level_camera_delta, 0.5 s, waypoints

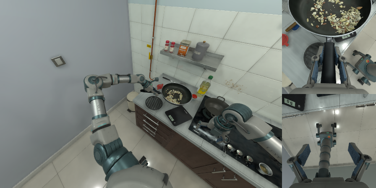R 366 536 187, 0 100 0, 71 0 -70, 96. L 139 605 565, 69 72 0, 0 0 -100, 26. Base. Camera 1700, 0 74 67, 100 0 0

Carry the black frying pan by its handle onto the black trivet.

R501500499500500500500 L500498500500500497474 B484554499
